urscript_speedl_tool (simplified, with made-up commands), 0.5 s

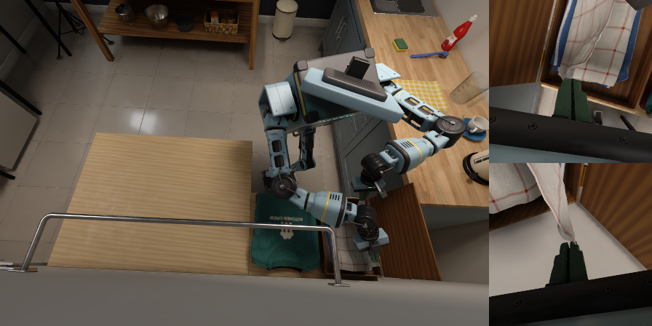R 546 943 28, 39 67 -63, 92 -33 23, 2. L 556 949 276, 20 92 -33, -98 21 -1, 2. Base. Camera 1131, 3 91 42, 100 -4 0

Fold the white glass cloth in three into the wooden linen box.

right: speedl(in_tool([-0.006, 0.065, 0.025, -0.06, -0.05, -0.02]), a=5)
right: rq_move(255)
left: speedl(in_tool([0.006, -0.085, -0.003, -0.01, 0.00, 0.00]), a=5)
left: rq_move(255)
set_base([0.000, 0.000, 0.000])
